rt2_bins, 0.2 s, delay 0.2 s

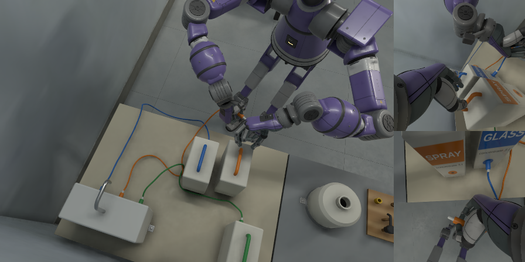R 408 42 896, -77 31 -56, 59 4 -80, 3, tips 19 34 106, 18 58 108, 6 45 63, -10 43 56. L 571 152 1055, 51 15 -84, -45 89 -11, 31, tips 15 -24 124, 24 -70 126, 6 -69 125, -10 -40 66. Base. Camera 942 205 1840, -34 -24 -91, -67 74 5

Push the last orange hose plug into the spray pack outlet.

0 134 136 121 129 128 100 255 128 128 128 128 128 128 128 128 128 128 128 128 128 128 128 128 128 128 173 128 128 128 128 128 128 128 128 128 128 128 128 128 128 128
